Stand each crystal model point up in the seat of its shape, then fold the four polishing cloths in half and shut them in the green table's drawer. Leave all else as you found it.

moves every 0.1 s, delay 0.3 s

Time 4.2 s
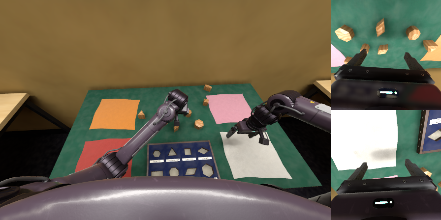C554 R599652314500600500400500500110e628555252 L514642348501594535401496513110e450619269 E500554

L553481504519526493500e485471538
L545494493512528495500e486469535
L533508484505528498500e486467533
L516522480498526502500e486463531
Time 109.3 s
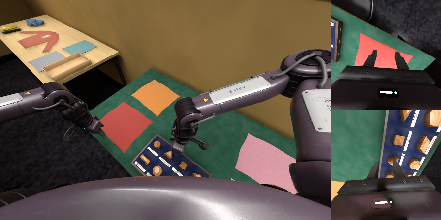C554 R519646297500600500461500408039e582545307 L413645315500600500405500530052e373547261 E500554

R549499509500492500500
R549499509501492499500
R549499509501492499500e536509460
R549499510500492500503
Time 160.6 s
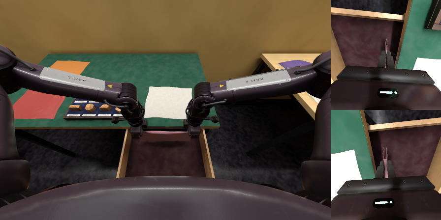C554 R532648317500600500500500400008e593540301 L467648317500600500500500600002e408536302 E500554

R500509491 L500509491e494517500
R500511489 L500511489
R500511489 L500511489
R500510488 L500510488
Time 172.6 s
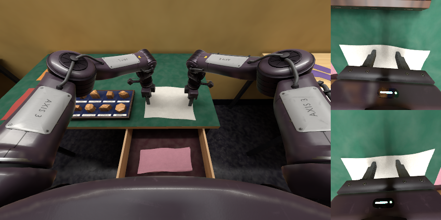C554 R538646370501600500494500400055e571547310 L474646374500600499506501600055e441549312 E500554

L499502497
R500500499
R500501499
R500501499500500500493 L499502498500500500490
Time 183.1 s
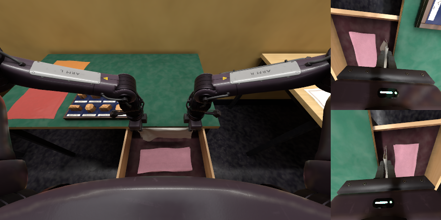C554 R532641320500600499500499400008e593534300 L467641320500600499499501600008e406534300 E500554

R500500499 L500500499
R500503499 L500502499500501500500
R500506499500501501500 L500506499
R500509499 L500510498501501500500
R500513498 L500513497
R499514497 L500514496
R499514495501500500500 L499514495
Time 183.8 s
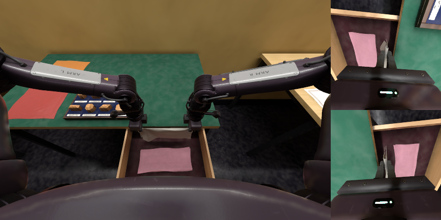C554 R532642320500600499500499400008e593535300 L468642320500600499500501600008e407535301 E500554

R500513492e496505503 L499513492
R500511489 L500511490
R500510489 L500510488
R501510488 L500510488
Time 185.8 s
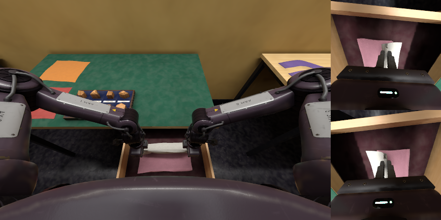C554 R532665298500600500499500400008e593553302 L467665298500600500501500600008e406554303 E500554

R500508486e500511499 L500508487e500511498
R500508487 L500507487
R500508487 L500508486
R500507487 L500508487
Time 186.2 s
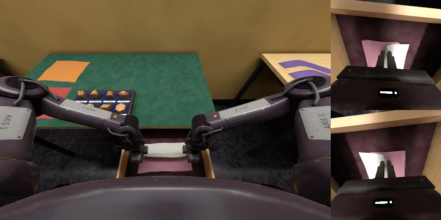C554 R532669293499600500500500400008e593559301 L467669293500600500501500600008e405559302 E500554

R500508487e502513496 L500508487e499513496
R500508487e505517493 L500508488e496517493
R500507489e503514495 L500507489e497513494
R500506490 L500506490e500509497
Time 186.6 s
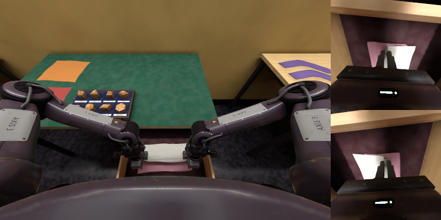C554 R532673287500600500499500400008e593562301 L467673287500600500501500600008e406563302 E500554

R500504492 L500504492
R500503495 L500503495
R500501497 L500501496
L500500498
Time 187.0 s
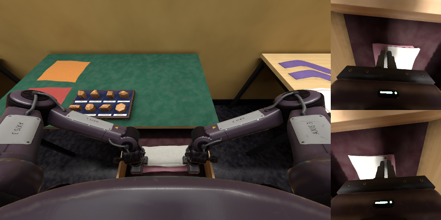C554 R532676283500600500500500400008e594568299 L467676282500600500501500600008e405569300 E500554

hold
hold
R500500499500500500512 L500499499500499500512
hold
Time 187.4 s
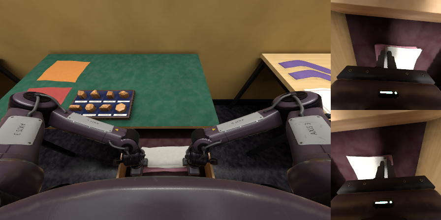C554 R532677281499600500500500400008e594569299 L467677281500600500501500600008e405570299 E500554

hold
hold
hold
L500500500
R500499500500500500520 L500500500501500500520
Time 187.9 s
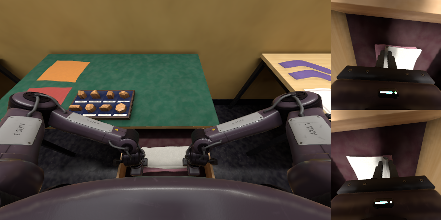C554 R532677281499600500499500400020e594569299 L467677281500600500500500600016e405570299 E500554

R500499499 L500500498
R500500497 L500499496
R500499494 L500498495
R500498493 L500498493
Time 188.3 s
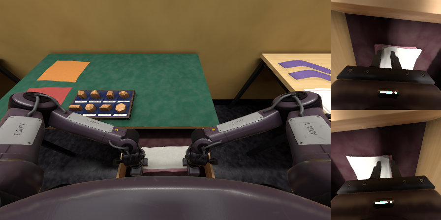C554 R532677281499600500500500400034e594569299 L467677281500600500500500600034e405570299 E500554

R500497492 L500497492
R500496491 L500496492
R500495492 L500495493
R501493493 L500493493
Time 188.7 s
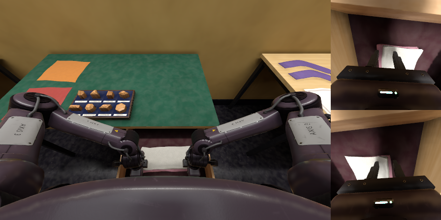C554 R532677279499600500499500400040e594570299 L467677279500600501500499600040e405570299 E500554

R500491493 L500492493
R500490493 L500491492
R500488493 L500488492
R500485494 L500484494
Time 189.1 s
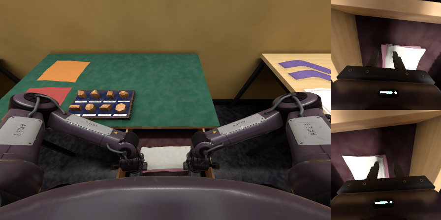C554 R532675276499600500499500400040e594570299 L467675276500600501500499600040e405570299 E500554

R500479498 L500479498
R500475502 L501476501e502483505
R500482501 L501482502e503485505
Le501494502
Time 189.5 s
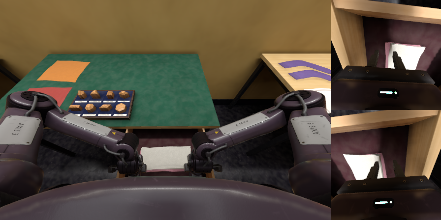C554 R532669274499600500499500400040e595568299 L467669273500600501500499600040e405568299 E500554

R500499500
L499500499
hold
R500500499500500500503 L500499499
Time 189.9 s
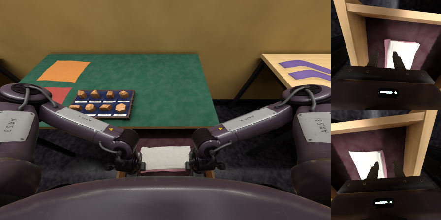C554 R532662274499600500500500400040e595564300 L467662274500600501500499600040e405563301 E500554

R500496503 L501495503
R500490508500500500510 L501490509500501500509
R500482516 L501482517
R499475524500500500515e505475500 L501475523500500500515
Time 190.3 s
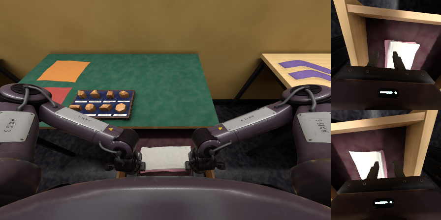C554 R532662274499600500500500400040e595564300 L467662274500600501500499600040e405563301 E500554

R499471529 L500471529
R499470531 L500470532
R500470533 L501470534
R500471535e502474497 L501471535e498475497
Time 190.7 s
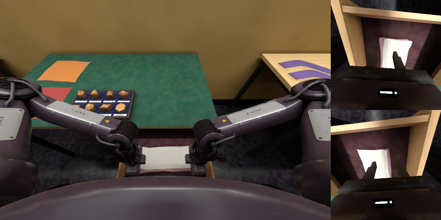C554 R532655282499600500500500400055e597557299 L468655281500600501500499600040e403557300 E500554

R500472536e498469498 L500472536e503469498
R499472536e495469499 L500472537e502472497
R499472536e493470499 L500473536e505472497
R500473536e493476499 L500473536e508474498
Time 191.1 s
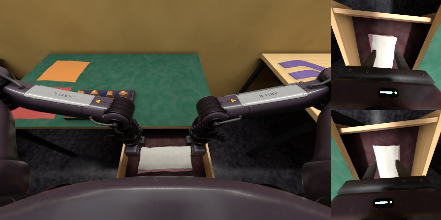C554 R532642297499600500500500400055e600545298 L468642297500600500500500600055e400546298 E500554

R500474534e493482499 L500474535e508479499
R500476531e490479499 L500476532e510478499
R500480525e490481500 L500480525e510481499
R500486517 L500486516
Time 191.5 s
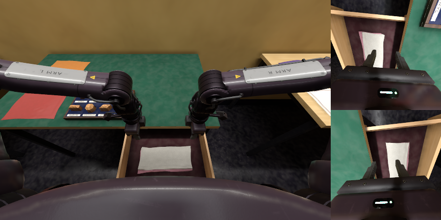C554 R531629313500600500500500400055e598533297 L468630313500600500500500600055e401533297 E500554

R500493508 L500493508
R499497502
hold
hold
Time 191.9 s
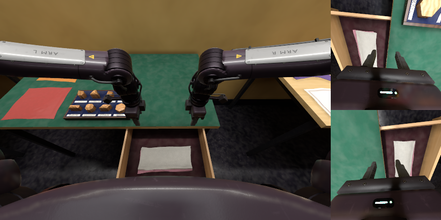C554 R531621324499600499500499400055e595525296 L468621325500600500500500600055e404526296 E500554

hold
hold
B500501500
B500504500
B500509500
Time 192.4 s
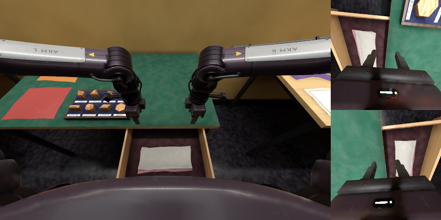C554 R531620325499600500500500400055e594525296 L468621325500600501500499600055e405526296 E500554

B501515500
B501520500
B501525500
B501530501
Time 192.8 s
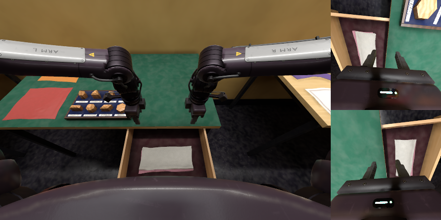C554 R531620325499600500500500400055e594525296 L468621325500600501500499600055e404526296 E500554

B502535501
B502540500
B502544500
B502548501
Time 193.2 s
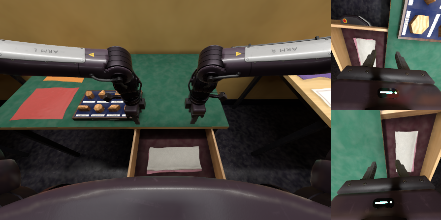C554 R531620325499600500500500400055e596525296 L468621325500600501500499600055e406526296 E500554

B502551501
B502555501
B502558501
B503560501
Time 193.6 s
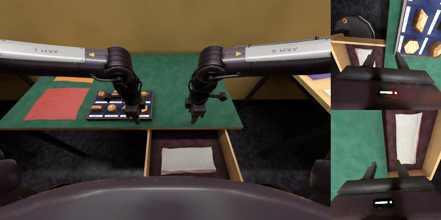C554 R531620325499600500500500400055e597525296 L468621325500600501500499600055e407526296 E500554

B503563500
B503565500
B503566501
B503568501
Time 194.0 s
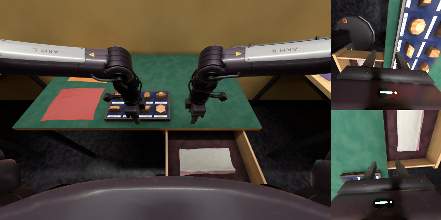C554 R531620325499600500500500400055e598525296 L468621325500600501500499600055e408526296 E500554

B503568501
L500499499 B503569501
B503568501
B502568501
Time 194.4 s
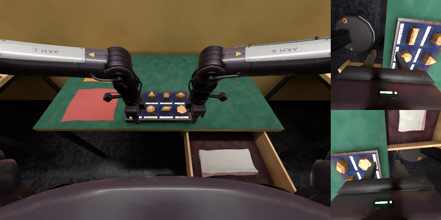C554 R531620325499600500500500400055e598525296 L468621325500600501500499600055e408526296 E500554

B502567501
B503565501
B503563501
B503561501
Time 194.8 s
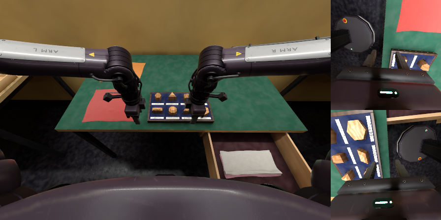C554 R531620325499600500500500400055e598525296 L468621325500600501500499600055e408526296 E500554

R501500499 B503559500
B502556500
B502552501
B502548501
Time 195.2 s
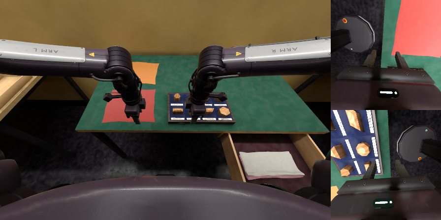C554 R531620325500600500500500400055e598525296 L468621325500600501500499600055e408526296 E500554

B502544500
B502540500
B502536501
B501532501
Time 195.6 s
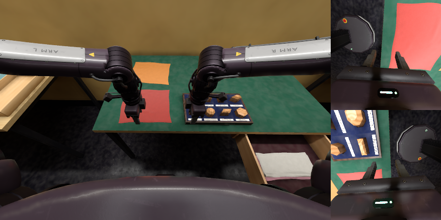C554 R531620325500600500500500400055e597525296 L468621325501600501500499600055e408526296 E500554

B501527500
B501521500
B501515500
B500510500
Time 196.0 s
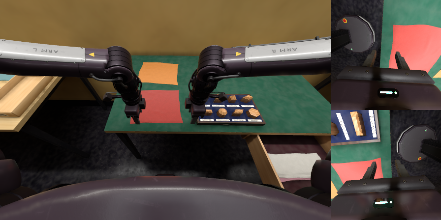C554 R531620325500600500500500400055e596525296 L468621325501600501500499600055e407526296 E500554

B500505500
hold
hold
hold
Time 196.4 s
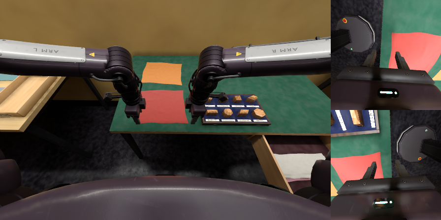C554 R531620325500600500500500400055e595525296 L468621325500600501500499600055e405526296 E500554

hold
hold
R499501505 L498501505
R498503513 L497503513
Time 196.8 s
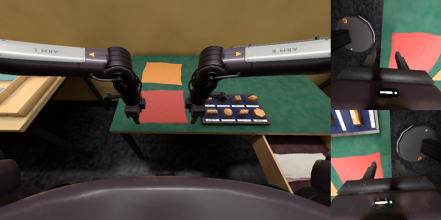C554 R531620325499600500500500400055e594525296 L468621325500600501500499600055e404526296 E500554

R496505522 L496505522
R494507530 L495507530
R493509536 L493509536
R492509539 L492509539
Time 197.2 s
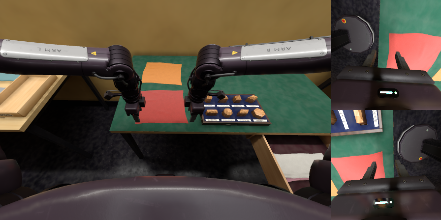C554 R530621330499600500500500400055e593526297 L467622330500600501500499600055e405526297 E500554

R492509539e470506514 L493509539e520505512
R493509538 L493509538
R494508536 L493508536
R494507533 L494507532
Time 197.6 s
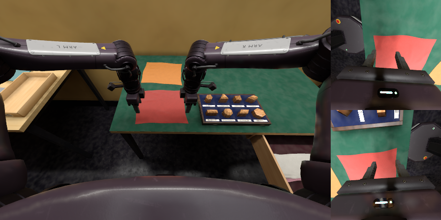C554 R527626346499600499500499400055e584529303 L464626346500600500500500600055e410529300 E500554

R495506524 L496505524
R497504515 L497503515
R499501506 L499500507
hold
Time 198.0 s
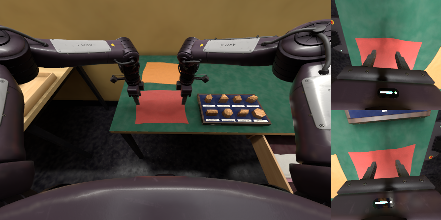C554 R524629362500600499500499400055e571532307 L462630361500600500500500600055e418532305 E500554

R501499499
hold
L500501499
R501505499501500499500 L499506498
